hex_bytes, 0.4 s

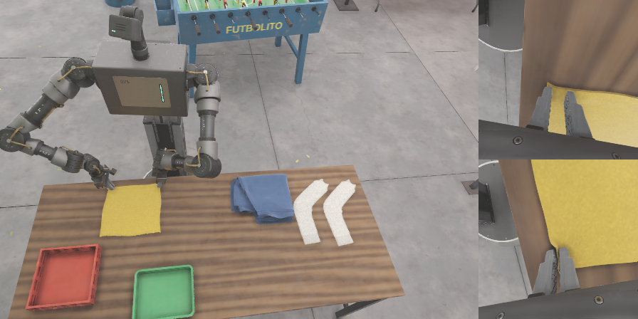R -554 1422 784, 26 97 -5, 13 -9 -99, 6. L -314 1413 810, -23 97 -11, 13 -8 -99, 19. Base. Camera 2239, 6 82 57, 100 -8 0

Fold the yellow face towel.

800800800800800800EE47A881B8248397F27F1A2B800800800
